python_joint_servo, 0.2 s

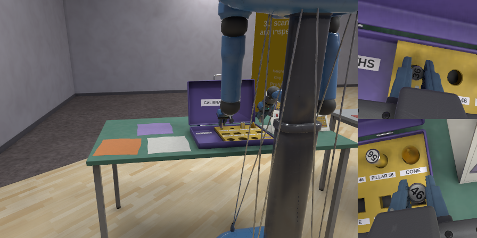R joints -17 -15 113 -11 -65 19, 461 -140 130, 57 -1 -82, -1 -100 0, 25. L joints -19 1 87 -12 -55 22, 550 95 72, 57 -1 -82, -2 -100 0, 19. Torso joints 801. Base. Camera -1026 626 594, 95 -14 -29, -15 -99 -1
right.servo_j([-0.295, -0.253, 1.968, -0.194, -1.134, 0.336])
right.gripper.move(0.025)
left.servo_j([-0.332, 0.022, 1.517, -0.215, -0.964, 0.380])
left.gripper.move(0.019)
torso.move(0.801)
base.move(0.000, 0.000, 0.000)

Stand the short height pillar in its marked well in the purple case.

right.servo_j([-0.296, -0.254, 1.970, -0.194, -1.135, 0.336])
right.gripper.move(0.000)
left.servo_j([-0.332, 0.025, 1.500, -0.218, -0.949, 0.385])
left.gripper.move(0.001)
